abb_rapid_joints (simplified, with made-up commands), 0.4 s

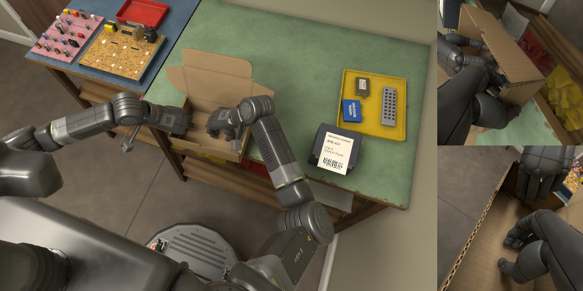R joints 46 20 -48 83 71 -75 -49, 464 -26 797, 1 0 -100, 1 100 0, 22, tips 16 28 123, 21 63 124, 4 66 124, -13 68 122, -28 70 109. L joints 38 39 -53 114 44 -66 -41, 450 117 818, 49 21 -84, -7 98 21, 5, tips 19 -41 124, 23 -62 125, 3 -59 120, -13 -57 122, -18 -33 78. Torso joints 289. Base. Camera 88 -228 1621, 37 22 -90, 36 -93 -7
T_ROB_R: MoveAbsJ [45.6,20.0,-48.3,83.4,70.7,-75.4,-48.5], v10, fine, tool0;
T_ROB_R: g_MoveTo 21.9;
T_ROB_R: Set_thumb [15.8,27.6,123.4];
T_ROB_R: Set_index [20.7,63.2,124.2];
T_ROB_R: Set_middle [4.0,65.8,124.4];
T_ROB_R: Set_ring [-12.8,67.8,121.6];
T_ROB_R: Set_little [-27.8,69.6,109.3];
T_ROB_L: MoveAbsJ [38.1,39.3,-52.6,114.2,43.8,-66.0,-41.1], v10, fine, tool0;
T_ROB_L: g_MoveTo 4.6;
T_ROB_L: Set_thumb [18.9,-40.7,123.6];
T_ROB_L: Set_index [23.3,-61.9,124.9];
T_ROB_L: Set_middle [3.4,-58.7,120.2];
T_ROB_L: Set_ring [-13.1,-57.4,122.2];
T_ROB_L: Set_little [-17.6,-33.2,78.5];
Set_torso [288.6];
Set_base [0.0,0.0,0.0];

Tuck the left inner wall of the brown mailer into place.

T_ROB_R: MoveAbsJ [44.5,20.0,-48.3,82.4,71.0,-74.2,-50.0], v20, fine, tool0;
T_ROB_R: g_MoveTo 19.2;
T_ROB_R: Set_thumb [15.0,30.6,123.4];
T_ROB_R: Set_index [20.8,63.8,124.4];
T_ROB_R: Set_middle [4.0,65.9,124.4];
T_ROB_R: Set_ring [-12.7,68.0,121.6];
T_ROB_R: Set_little [-27.8,69.1,109.4];
T_ROB_L: MoveAbsJ [38.5,39.2,-52.3,114.6,44.1,-66.5,-40.7], v10, fine, tool0;
T_ROB_L: g_MoveTo 0.0;
T_ROB_L: Set_thumb [20.4,-61.4,114.1];
T_ROB_L: Set_index [21.4,-50.0,120.9];
T_ROB_L: Set_middle [4.4,-48.8,114.3];
T_ROB_L: Set_ring [-11.6,-48.1,117.8];
T_ROB_L: Set_little [-17.6,-33.2,79.1];
Set_base [0.1,0.0,0.0];
